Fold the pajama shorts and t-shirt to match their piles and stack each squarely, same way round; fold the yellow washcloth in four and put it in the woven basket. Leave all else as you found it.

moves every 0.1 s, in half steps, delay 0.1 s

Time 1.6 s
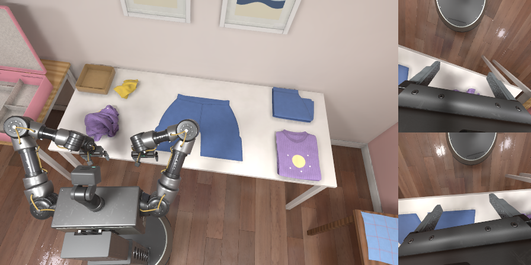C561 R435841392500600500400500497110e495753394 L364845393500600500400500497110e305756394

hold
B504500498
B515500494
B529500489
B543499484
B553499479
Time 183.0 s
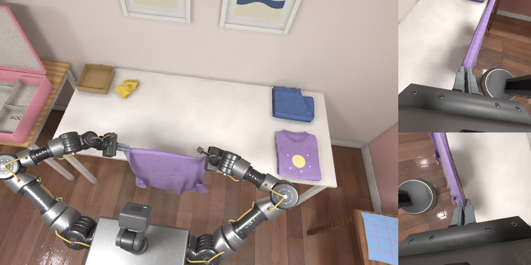C561 R515801377469588535521471593004e587736316 L418800390566573517506518402005e321742340

R502548500e502548500 L498548500e500548500
R502544500e502546500 L498546500e500544498
R500542500e500544498 L498544500e500542498
R500544498e500546500 L500544498e500546500
R500544498e500546500 L500544498e500546500
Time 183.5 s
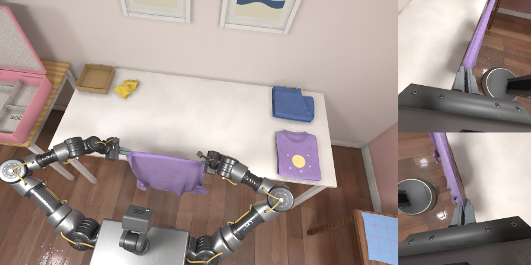C561 R515812377469588535521471593004e587748316 L418812390566573517506518402005e321753340

R502542500e502544498 L498542500e500544498
R502538500e500542496 L498538500e500540498
R500532498e500538496 L498532500e502538496
R500524498e500530496 L500524500e502528496
R500514498 L500514500
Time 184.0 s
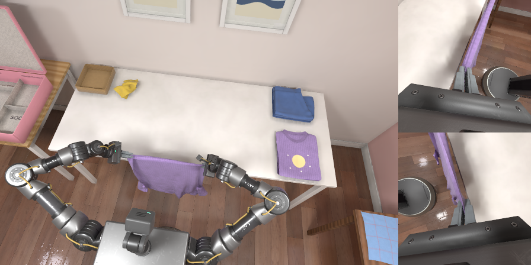C561 R515823377469588535521471593004e587760315 L418823390566573517506518402005e321766340

hold
hold
L498502498
R502500500
hold
hold
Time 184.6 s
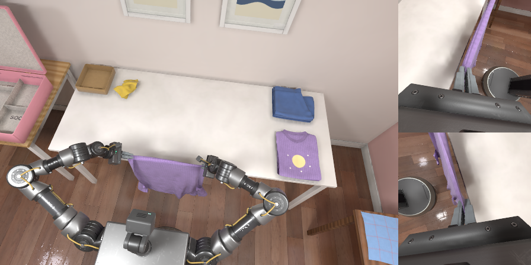C561 R515824377469588535521471593004e587760315 L418824389566573517506518402005e321766340

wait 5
R500512502 L500512502
R501526506 L501526506
R501544510 L499544512
R502556514 L500556514
R502564516 L500562516e501544526
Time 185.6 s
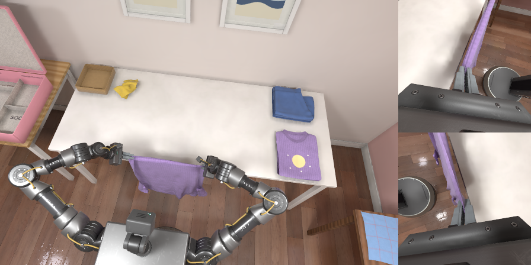C561 R515828378469588535521471593004e587763317 L419829390566573517506518402005e321768342

R502564516 L502564514
R502562516 L500564516
R504562514 L500564516
R504560518 L502562518502500502500
R505556524500500498500e493526525 L503558524502500504500
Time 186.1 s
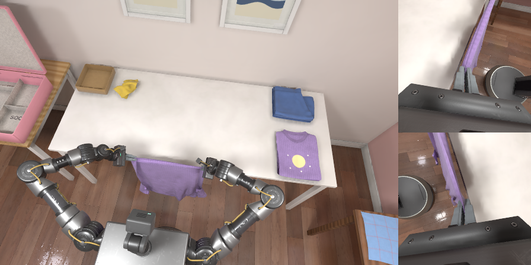C561 R516844382469589534521471593004e587772323 L419844394566573517506518402005e322778348

R504550536500500496500e483518530 L504550536503500508500
R505544546500502496500 L503542546505498509500
R508540551500502496500 L504540552507498509500
R508538551499502494500 L506538552507498509500
R508532553 L506534554505498509500
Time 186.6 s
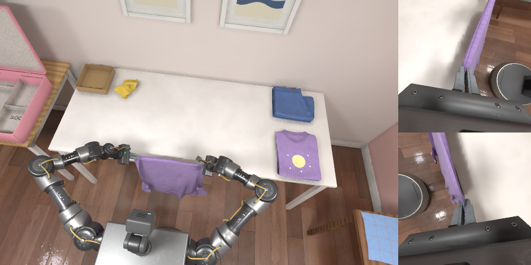C561 R517856391471590534521472594004e584778331 L420856404562576519505521402005e329782355

R507528556 L507528556505498507500e540504532
R509518559502500498500 L505518560e538504528
R510512563 L507512562e535506526
R508508566 L508508564e537508526
R507508562 L507508562
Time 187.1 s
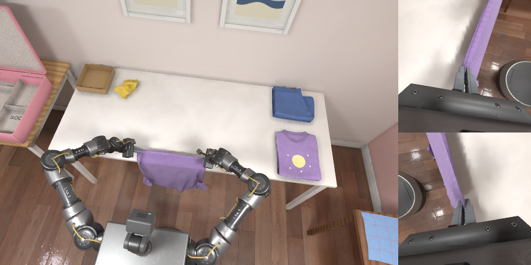C561 R519863407474590534521471593004e576782340 L422863419558578522505524403005e340785364

R508506551 L504506552
R506502538 L503502540
R504502520 L503500522
hold
hold
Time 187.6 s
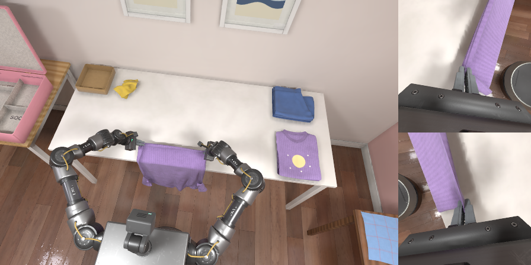C561 R520864417474590534521471594004e572784343 L424864429559578522505524403005e345786368

hold
hold
L498500500
hold
R500498500 B504500500
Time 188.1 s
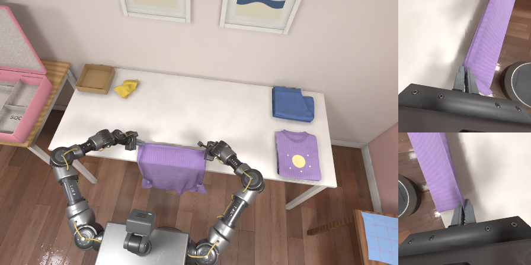C561 R520864417474590534521471593004e572784343 L424864429558578522505524403005e345786368

B512500500
B521500500
B530500500
B538500500
B546500500
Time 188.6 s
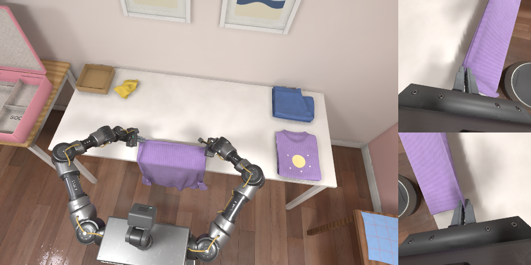C561 R521864424474590534521471593004e573784351 L425864437558578522505524403005e346786376

B552500500
B558500500
B563500500
B567500500
B570500500
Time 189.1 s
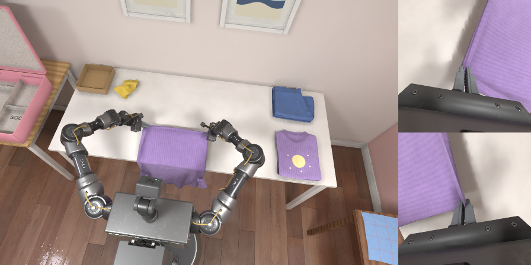C561 R525864456474590534521471593004e577784387 L429864469558578522505524403005e351786411

B571500500
B572500500
B572500499
B570500499
B568500500
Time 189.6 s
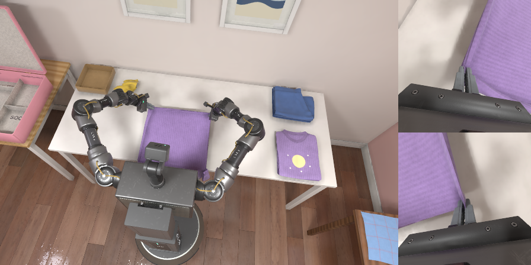C561 R530864490474590534521471593004e581784416 L433864502559578522505524403005e355786441

B564500500
B559500500
B553500500
B546500500
B538500500
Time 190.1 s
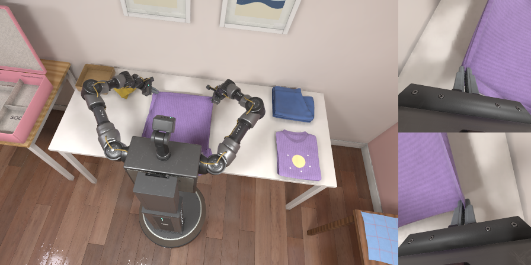C561 R534865522474590534521471593004e585784449 L437865535558578522505524403005e359786473

B531500500
B522500500
B513500500
hold
hold
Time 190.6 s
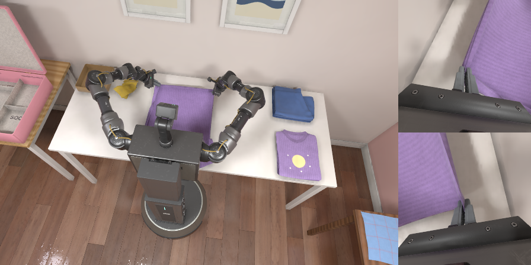C561 R536865537474590534521471593004e587784463 L439865550558578522505524403005e361786488

hold
hold
hold
hold
hold
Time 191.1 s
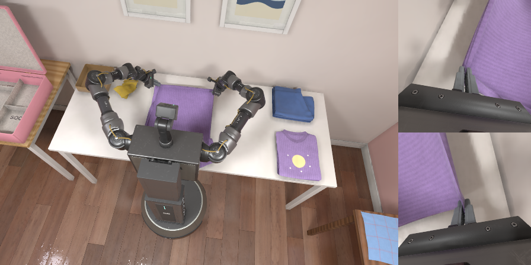C561 R536864537474590534521471593004e587784463 L439864550558578522505524403005e361786488

R500498498 L500498498
hold
hold
hold
B503500500
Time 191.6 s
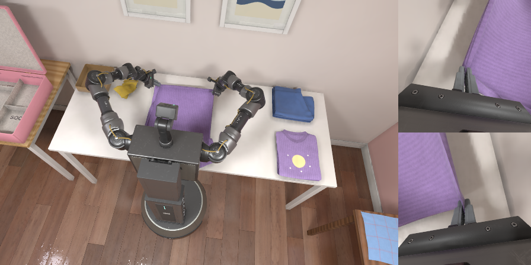C561 R536864537474590534521471593004e587784463 L439864549558578522505524403005e361786488

B514500500
B527500500
B535500499
B530500499
B517500499
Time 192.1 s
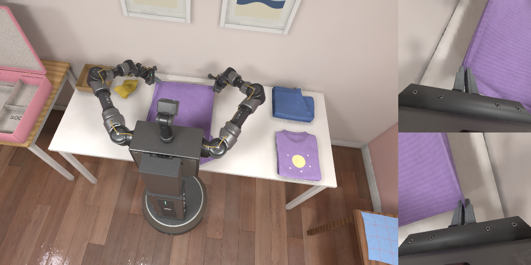C561 R538865548474590534521471593004e589784476 L441865561558578522505524403005e362786500

hold
hold
hold
hold
hold
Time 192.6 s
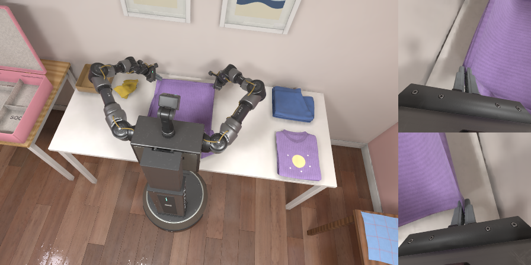C561 R538863549474590535521470593004e590784476 L441863562559578523505525403005e362786501

hold
hold
hold
hold
hold
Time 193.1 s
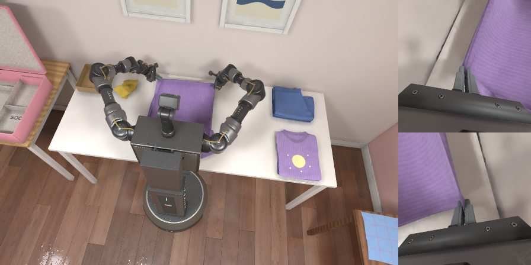C561 R538864550474590534521471593004e589784477 L442864563559578522505524403005e363786502

L500502504
hold
hold
hold
hold
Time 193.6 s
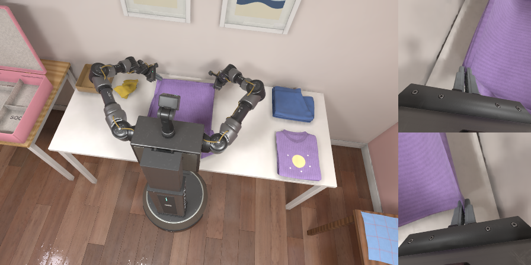C561 R538864550474590534521471593004e589784477 L442864563559578522505524403005e363786502

R500502502
R500508504500500498500 L498508504500500504500
R499514508500502496500 L499516506501500506500
R500524514497502492500 L497526512501498510500
R500532520497502488500 L496534519501498512500
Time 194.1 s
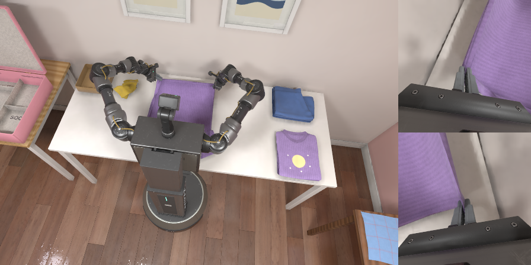C561 R538866551475591534521471593004e588785478 L442866564557579522504524403005e364786502

R499538522497502488500 L496538521502498514500e526522517
R500540520499504490500 L496538519502498514500
R502538518499504494500 L498536518
R502538516 L500536516
R504540516500500498500 L500536516
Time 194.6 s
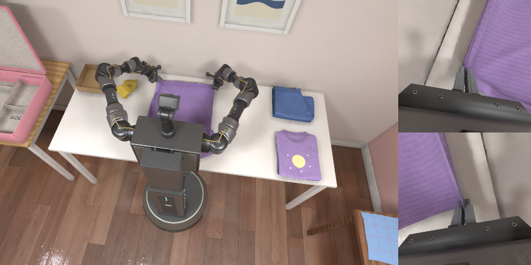C561 R538875556483593532521471593004e580788484 L441874568549584523504525403005e370791506

R502540516 L500534516
R502532514 L500528514
R501522508 L499522508
R500510504 L500510504
L500504500500500502500
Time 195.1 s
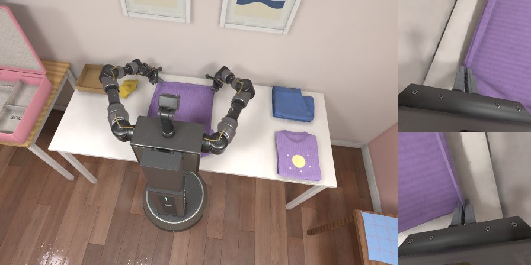C561 R538883559484593532521472594004e577794487 L441882572549584523504525403005e374796508

R500500500
hold
R502500500
R500498500500504502500 L500498500500498500500
R500496500498510504500 L502496500498492500500
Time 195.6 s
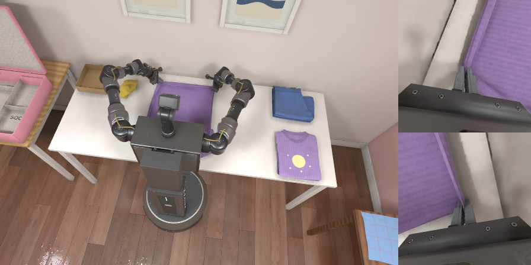C561 R538884560484593532521471593004e577795487 L441883572548584523503525403005e374797508

R498492500497520506500 L502494500498486502500
R496488500495530509500 L504494500496482504500
R494488501495536509500 L504492500495478505500
R492488501495538511500 L504490502494476503500
R494488499495538511500 L504490502494476503500
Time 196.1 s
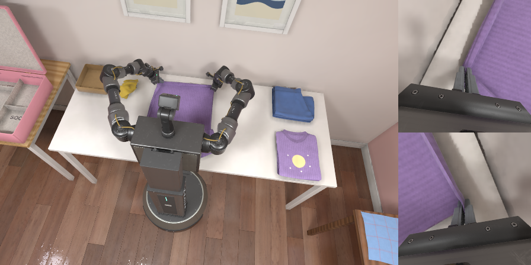C561 R537882560485593533540476588004e577795487 L442882572544586526515522404005e375795509

R494486499495538511500 L502490500495476505500
R494486501495538509500 L504490498495476505500
R494486501495538509500 L504490500495476505500
R494486501495538511500 L504492500494476503500
R496486500495540511500 L504492500494476503500
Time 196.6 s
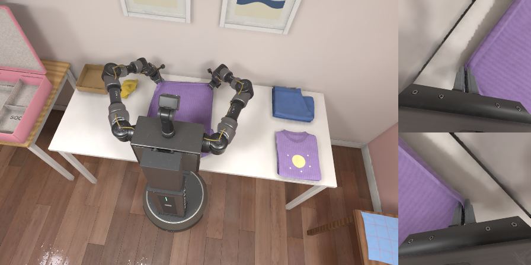C561 R536879560488594533568484571004e576795487 L443879572536588530534518408005e378793509

R494486501495540511500 L506492497494476503500
R490488501495538511500 L508492497495476505500
R486490502495538511500 L510492499494476503500
R480492502497538512500 L512494501494476503500
R476492503497538512500 L514496500494474503500
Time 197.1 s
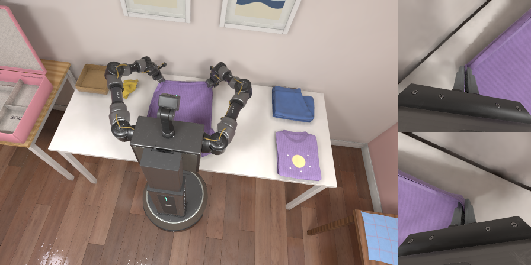C561 R534876560490594533589494545004e574796488 L444877571527591532552515416005e383791510

R476494503497538510500 L514498498496474502500
R478494503497538510500 L516496498496474502500
R478494505497538512500 L514498498496476502500
R478492505497538512500 L516496498496476502500
R478492503497536512500 L514498498496474500500
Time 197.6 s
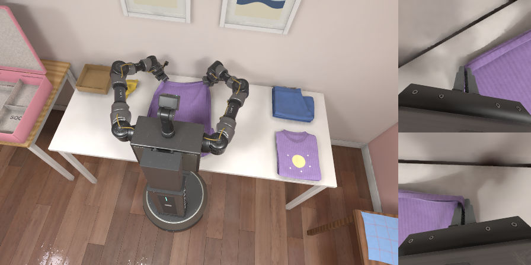C561 R528874561491594534599506510004e569798490 L448877571517593534570513429005e392791512

R476494503497536510500 L516496498496474500500
R476494503495538511500 L514498498494474503500
R476496503495538513500 L516498498496476502500
R480502502498538514500 L512504499498480500500
R482506502498536514500 L512504497500482498500
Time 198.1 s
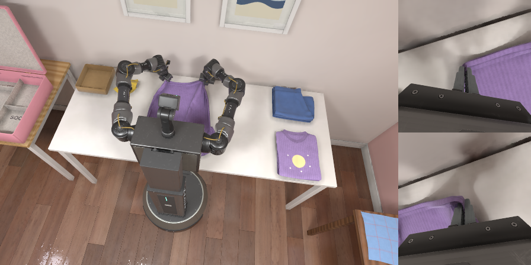C561 R522873562493594533597514481004e565799492 L452876571510594533582511444005e399791513

R482506502498536514500 L512506497500484496500
R480506502498536516500 L512506499500484496500
R480508502498538516500 L512506499500482496500
R480508502498538516500e490510503 L514504498500482498500
R480508502498536514500 L512504499500482498500
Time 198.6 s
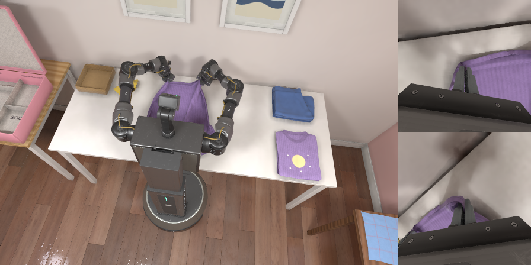C561 R518874562491594534583526451004e563803493 L455878571507594534590508457005e403793513

R480506502498536514500 L512506499500484498500
R480506502498536516500 L512506499500484496500
R482506502498536516500 L512506499500484496500
R484510502498536516500 L512506499500484496500
R486512502496536515500 L510508497500486498500
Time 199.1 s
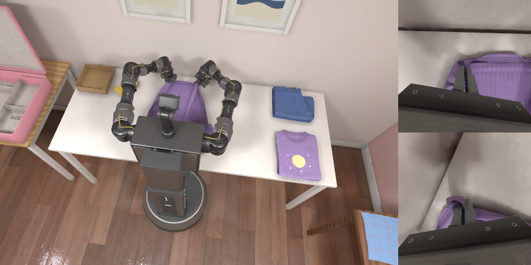C561 R512876563489593535557535426004e560807494 L458879570505594534596506472004e408795514

R488514501496536515500 L506510499500488498500
R490514501494536515500 L504510500500492498500
R492516501494536515500 L506512499500492496500
R490516501494536517500 L508512497500492496500
R492518499496536515500 L506510497500492496500
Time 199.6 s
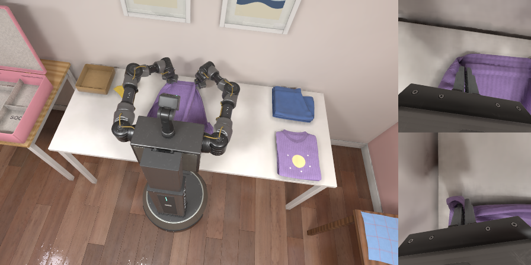C561 R510880563488593535530537412004e558811494 L460881570504594534598504479004e409797514

R492516501496538515500 L506510499500492498500
R492516501494538515500 L506510499500492498500
R492514501494532515500 L506510499500494498500
R494512501497524512500 L504508500500494498500
R494508501499516508500 L502506500500496498500
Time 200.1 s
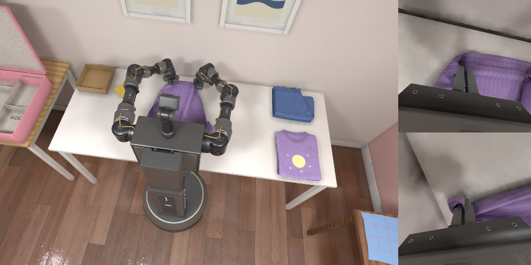C561 R508884564486593534494534406004e557817494 L461884570504594534599501486005e411800514

hold
hold
R500500500
L500502500
hold
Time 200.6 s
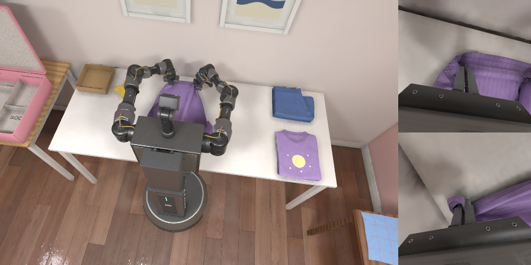C561 R507885564486593535489533406004e557817494 L461885570504594534599501487005e411800514

R500500500500502500500
hold
R500498500500496498500 L498500500
R502496500502490496500 L498498500500502500500
R504490502503482492500 L496494500500504502500
R506486499505472487500 L496490500500506502500
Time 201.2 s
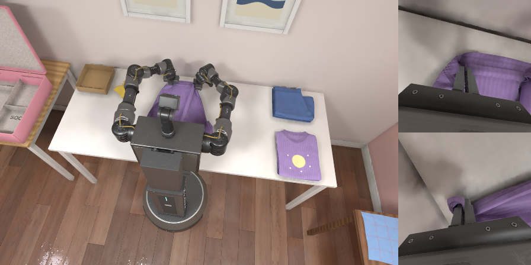C561 R508884564486593535492534406004e557817494 L461884570504594534599501487005e411800514

R506482499504466485500 L496488500500506502500
R508480499504464485500 L494486501500506502500
R508480499506466485500 L494486501500508502500e496480498
R508480499506466485500 L494486501500508502500e496482498
R508480499506464485500 L496486500500508502500
